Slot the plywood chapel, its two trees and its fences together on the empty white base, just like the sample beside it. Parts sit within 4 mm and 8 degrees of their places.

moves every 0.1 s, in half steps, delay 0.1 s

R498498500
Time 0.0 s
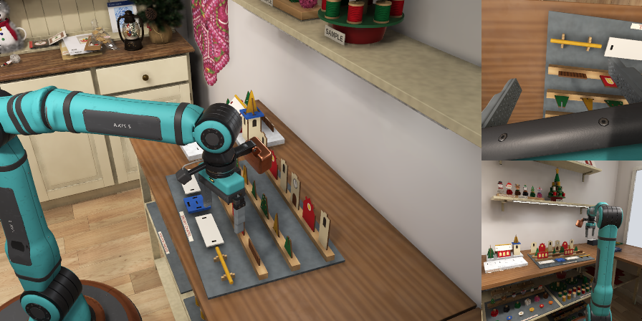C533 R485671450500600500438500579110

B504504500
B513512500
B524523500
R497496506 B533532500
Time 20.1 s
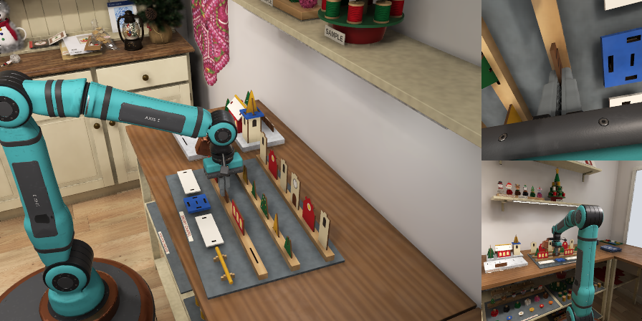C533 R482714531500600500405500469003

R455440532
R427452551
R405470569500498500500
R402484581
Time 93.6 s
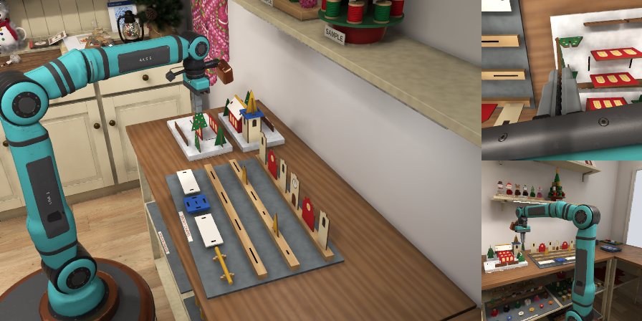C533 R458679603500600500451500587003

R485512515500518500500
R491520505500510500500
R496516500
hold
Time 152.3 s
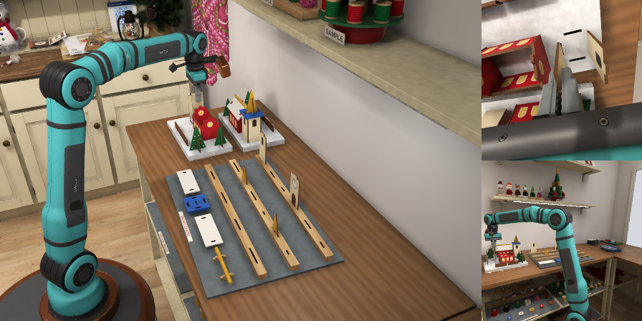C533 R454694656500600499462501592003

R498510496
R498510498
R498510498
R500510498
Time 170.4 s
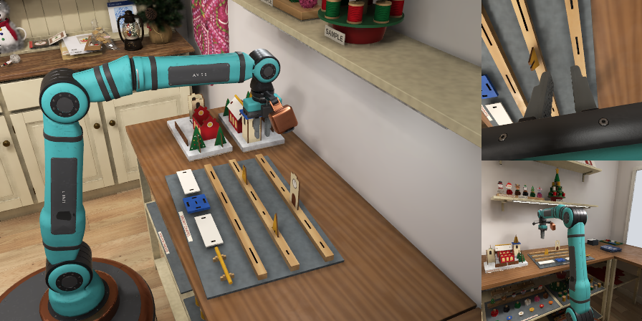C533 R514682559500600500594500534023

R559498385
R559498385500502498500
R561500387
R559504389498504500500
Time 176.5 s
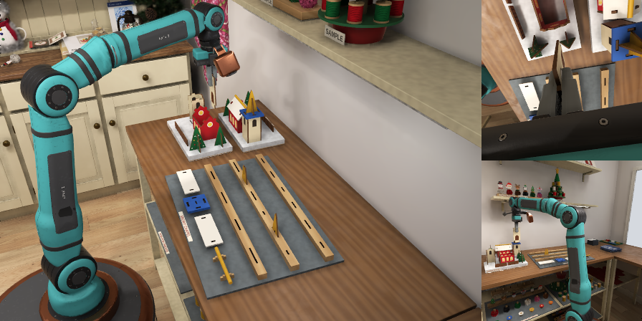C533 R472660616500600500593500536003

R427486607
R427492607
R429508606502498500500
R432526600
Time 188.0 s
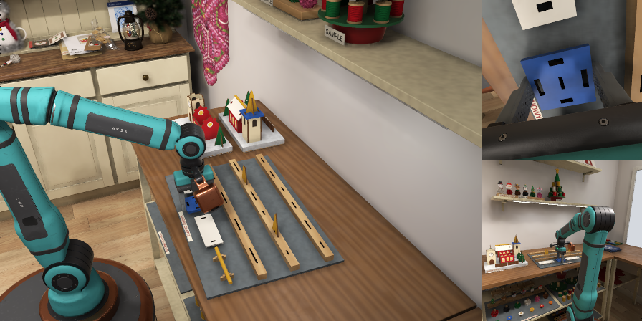C533 R460722525500600500595500531069

R498470502
R496454518
R496446542500498500500
R493442572
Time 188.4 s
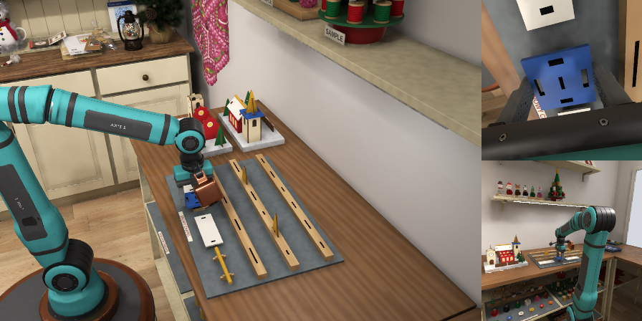C533 R460717527500600500595500531069

R493440596
R489442611502498500500
R488442619502498500500
R488446621502498500500
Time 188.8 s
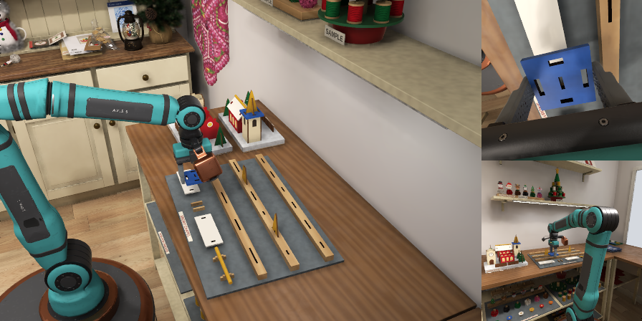C533 R459708541500600499595500532069

R490448622502498500500
R490450624
R490452626502498500500
R490456626
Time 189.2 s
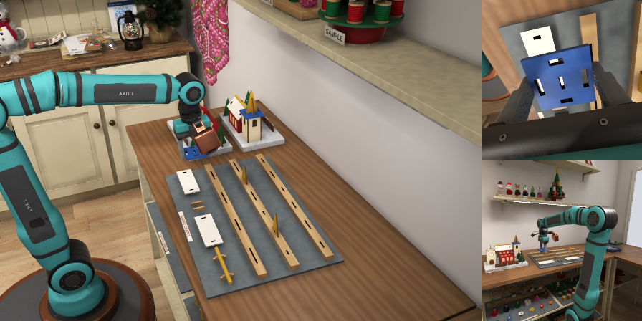C533 R457698565501600499594500533069

R490458626502498502500
R490462628502498502500
R490462628
R489466630502498500500
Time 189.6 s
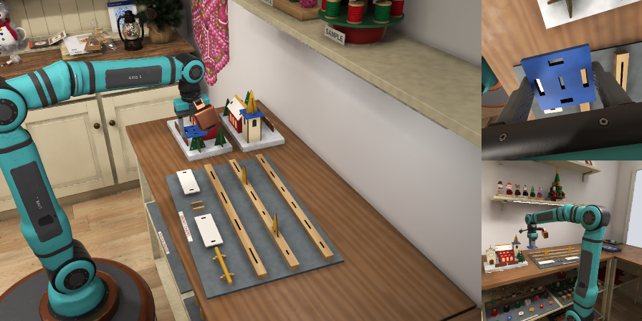C533 R456691588500600499594500534069

R489468630
R489472630502496500500
R489474630
R489476632
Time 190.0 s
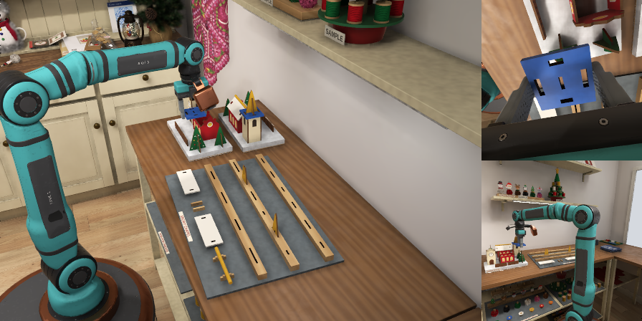C533 R454685611501600500593500536069

R489480632
R489484632502498500500
R489486632
R489492632
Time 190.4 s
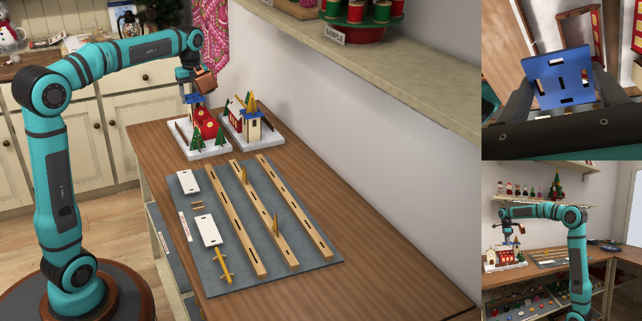C533 R453682634501600500593500537069

R490500628502498500500
R491516614
R491530594
R494538560
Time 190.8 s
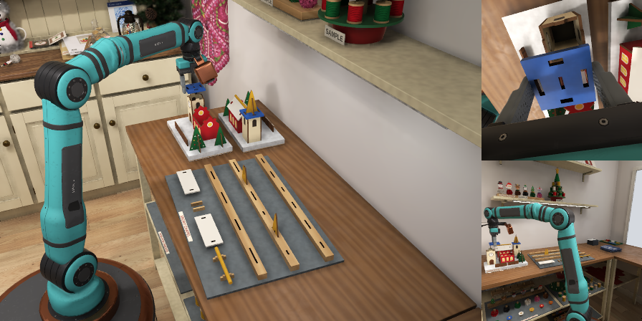C533 R451683656501600500593499538069

R497536528500498500500
R499522506
hold
hold
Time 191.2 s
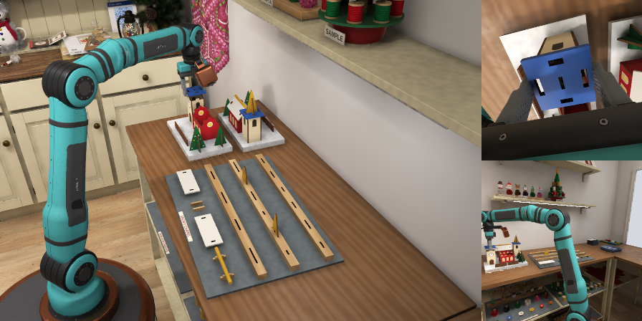C533 R451689662501600500592500538069

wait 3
R500498496
R503498494
hold
R500496496
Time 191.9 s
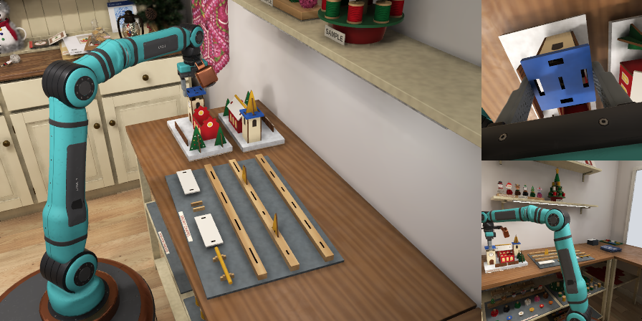C533 R451690662501600500592500538069

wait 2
R500498496
R500504496502500500500
R500508496
R500508496502502500500
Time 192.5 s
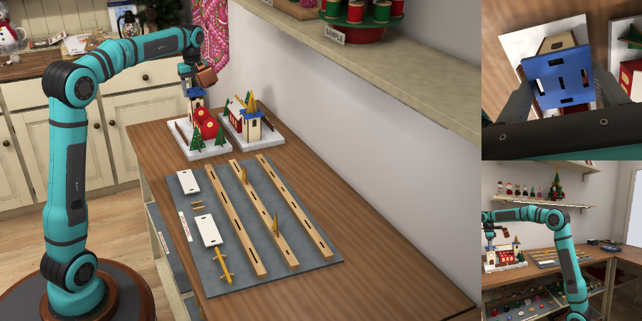C533 R451690662500600500592500538069

R500508496
R500508498
R498510498
R498510498
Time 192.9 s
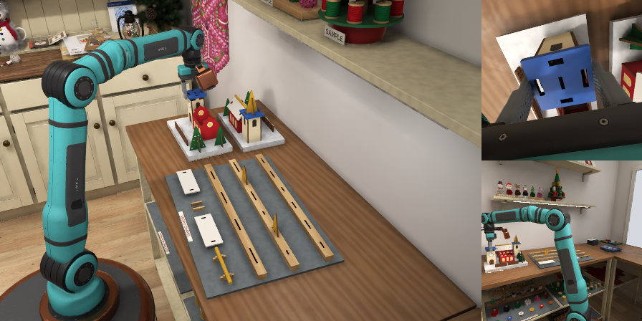C533 R451692662500600501593499538069

R498510498
R500508496
R500506498
hold
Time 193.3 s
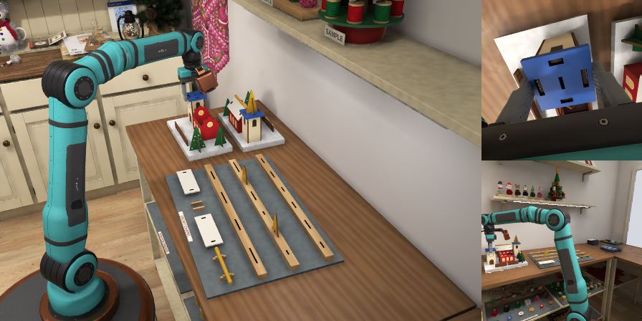C533 R451694662500600501593499538069

hold
hold
R500498496500500500510
R500498498500500500509
hold
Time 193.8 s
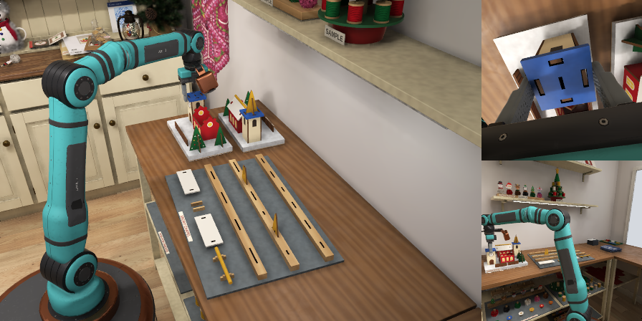C533 R451695662500600500593499538073

R498496498
hold
hold
hold
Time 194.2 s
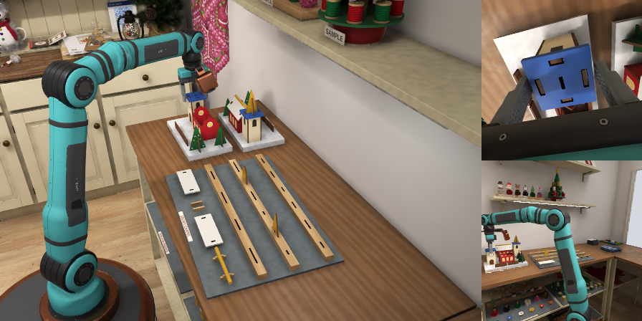C533 R451695662500600500593499538078

R500482498
R500466496
R499450488500494500500
R498444480500486500497
R499444466500474502500
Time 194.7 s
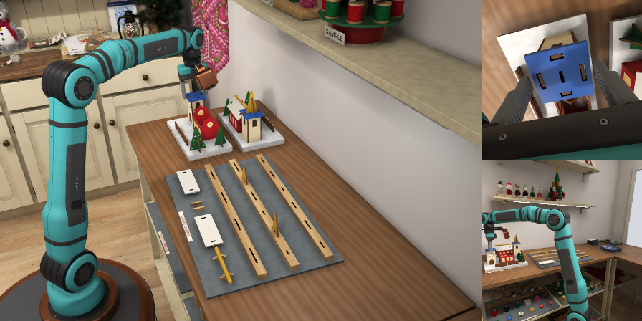C533 R451690661500600500592500538078

R498450456500466502500
R499456448500458502500
R497460443500456502496
R498466441498456502500
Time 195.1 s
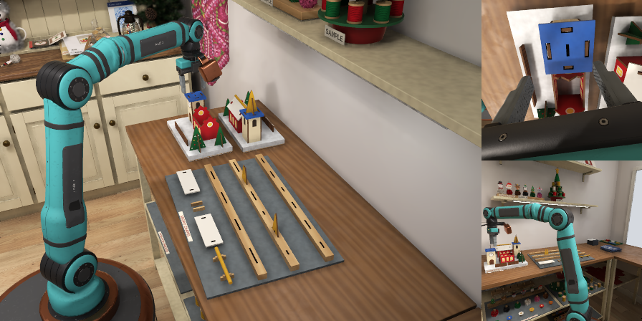C533 R451682655499600500583500555075

R498470441498456502500
R498476441498456502500
R497480443498456502497
R497484443498456502500
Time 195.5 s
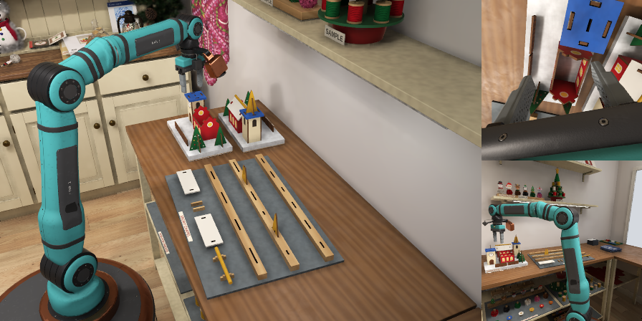C533 R450676645498600499565502576071

R497488443496456502500
R498492441498456502500
R500496442498456500500
R500498442498454500500
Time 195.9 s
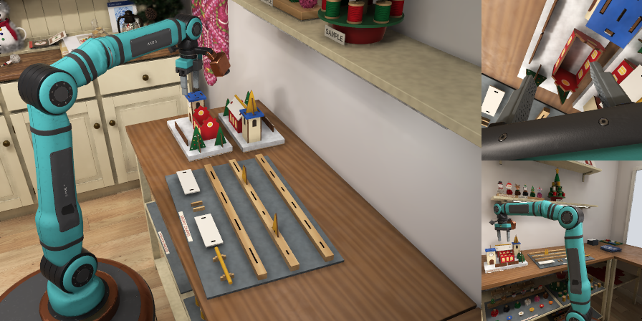C533 R450675635498600496542504591068

R497500443496454500497
R499504444496456500500
R497506443496456500500
R497508443498456500500
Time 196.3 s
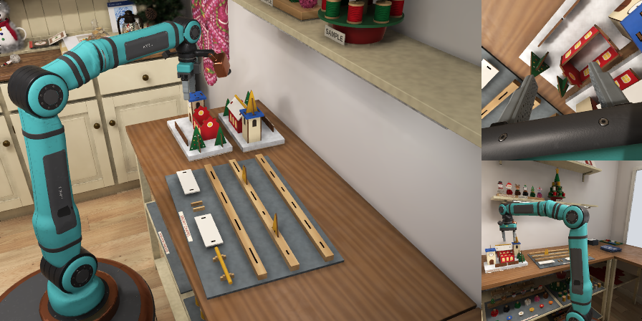C533 R450675625499600494515506599065

R497510443498456500500
R500512442498456500500
R500514442496456500500
R499516444496456500500
